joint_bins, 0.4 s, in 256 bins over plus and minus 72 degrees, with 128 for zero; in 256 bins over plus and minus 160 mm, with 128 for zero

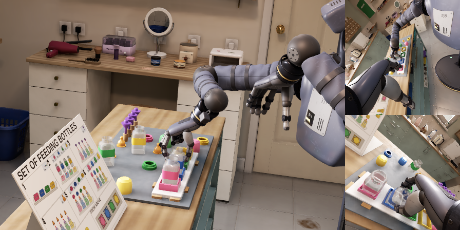R joints 76 42 -83 122 43 -103 101, 498 -163 90, 0 0 -100, 89 -45 1, 43, tips 15 17 124, 24 74 125, 6 74 125, -10 42 56, -22 42 51. L joints 95 63 -55 115 127 -90 -21, 370 200 342, 0 0 -100, -9 100 0, 96, tips 15 12 123, 21 -106 124, 4 -106 125, -13 -107 122, -28 -104 102. Torso joints 660. Camera 1022 1429 784, -29 -91 -32, -96 28 7

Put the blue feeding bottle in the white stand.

128 128 128 128 128 128 127 120 127 109 132 129 138 130 129 138 131 128 128 128 128 128 128 128 128 128 128 128 128 128 255 128 128 128 128 128 128 128 128 128 128 128 128 128 128 128 128
